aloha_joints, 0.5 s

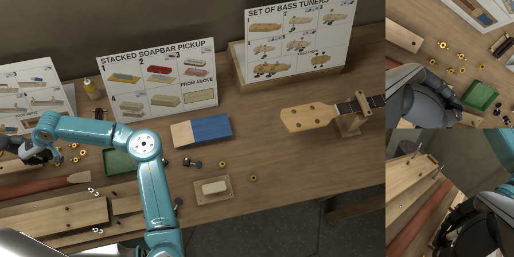R joints 93 5 -89 75 102 -56 -25, 463 116 200, -1 0 -100, 0 100 0, 29, tips 15 24 125, 23 67 125, 6 67 126. L joints 86 41 -91 74 130 -71 99, 510 115 193, -24 -96 -15, -2 -15 99, 0, tips 15 -39 124, 23 -54 125, 6 -54 125. Torso joints 359. Base. Camera 52 -307 1273, 36 -7 -93, -21 -98 0
[1.497, 0.720, -1.580, 1.297, 2.261, -1.242, 1.727, 0.00, 0.015, -0.039, 0.124, 0.023, -0.054, 0.125, 0.006, -0.054, 0.125, 1.616, 0.091, -1.552, 1.305, 1.788, -0.977, -0.434, 0.30, 0.015, 0.024, 0.125, 0.023, 0.067, 0.125, 0.006, 0.067, 0.126, 0.359, 0.000, 0.000, 0.000]

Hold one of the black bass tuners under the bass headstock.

[1.498, 0.720, -1.580, 1.297, 2.261, -1.242, 1.728, 0.00, 0.016, -0.053, 0.118, 0.022, -0.047, 0.122, 0.006, -0.045, 0.121, 1.615, 0.091, -1.553, 1.305, 1.788, -0.977, -0.434, 0.40, 0.015, 0.020, 0.124, 0.024, 0.073, 0.126, 0.007, 0.073, 0.125, 0.359, 0.000, 0.000, 0.000]
